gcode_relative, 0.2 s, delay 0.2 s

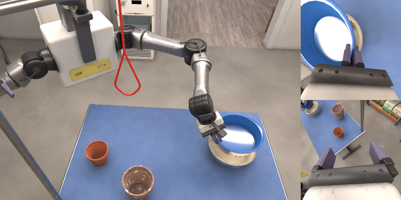R 310 -388 338, 73 38 -57, 42 -90 -6, 94. L 711 287 133, 45 26 -86, -26 -88 -40, 7. Base. Camera 1053 -220 924, -60 35 -72, 51 86 0

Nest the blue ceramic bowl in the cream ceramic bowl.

T2 G91 G1 X0.3 Y-1.1 Z-12.4 A-1.2 B0.6 C0.0 S0.0
